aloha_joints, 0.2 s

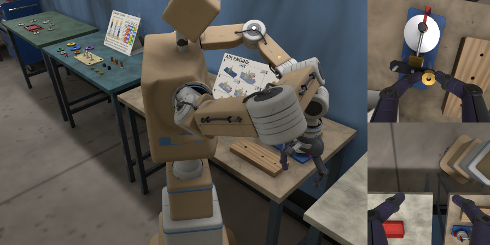R joints 139 55 -122 126 -83 27 30, 306 -361 1156, 0 0 -100, -57 82 0, 80, tips 0 -49 146, 0 48 147. L joints 99 -5 -132 69 -51 22 -143, 445 96 958, 1 -1 -100, -67 -74 0, 17, tips 0 17 145, 0 -16 146. Torso joints 623. Base. Camera -28 -1006 1794, 3 83 -55, 100 -7 -7
[1.731, -0.086, -2.298, 1.211, -0.897, 0.379, -2.502, 0.13, 0.000, 0.017, 0.145, 0.000, -0.016, 0.146, 2.423, 0.968, -2.126, 2.198, -1.452, 0.464, 0.515, 0.64, 0.000, -0.049, 0.146, 0.000, 0.048, 0.147, 0.623, 0.000, 0.000, 0.000]

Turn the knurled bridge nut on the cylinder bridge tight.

[1.738, -0.088, -2.310, 1.216, -0.891, 0.393, -2.539, 0.02, 0.000, -0.015, 0.126, 0.000, 0.029, 0.114, 2.424, 0.968, -2.126, 2.200, -1.452, 0.464, 0.517, 0.64, 0.000, -0.049, 0.146, 0.000, 0.048, 0.147, 0.623, 0.000, 0.000, 0.000]
